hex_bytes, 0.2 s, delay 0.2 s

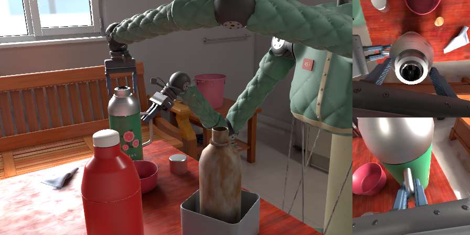R -139 406 1316, -69 62 -36, -46 0 89, 13. L -216 279 1279, 0 100 0, -97 0 -25, 84. Base. Camera 573, -1 29 96, 100 4 0

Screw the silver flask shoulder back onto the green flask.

800800800800800800FFF8057F57FB80380D8009A0800800800
